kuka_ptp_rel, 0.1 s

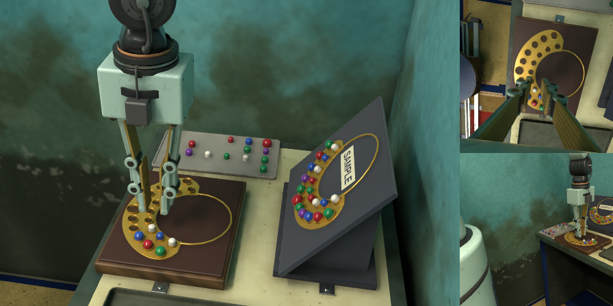R joints -17 53 110 0 16 -73, 723 215 80, 0 0 -100, 100 0 0, 22. Torso joints 229. Camera 934 -467 639, -11 83 -55, 99 15 3

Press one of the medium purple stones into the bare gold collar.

PTP_REL {A1 -1.59, A2 0.25, A3 -1.17, A4 -0.07, A5 0.95, A6 1.66}
GRIP(23.0)
